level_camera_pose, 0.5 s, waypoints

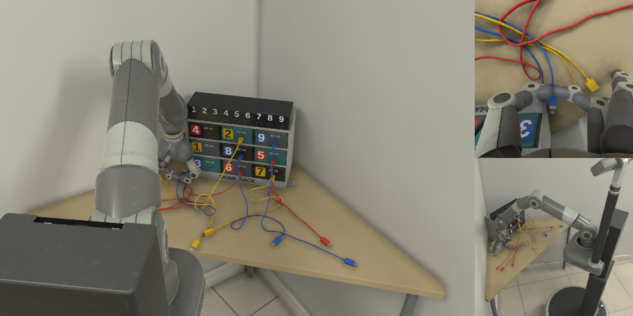R -198 933 1170, 1 100 6, -95 -1 32, 0, tips 0 -12 158, 30 107 170, 0 7 160, -30 106 170. Base. Camera 955, 0 59 81, 100 1 0
R450733542501600506405499532000t500500500i500500500m500500500r500500500 B500500500

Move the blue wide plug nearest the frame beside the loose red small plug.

R449717541499600505403498525000t500502499m500496498
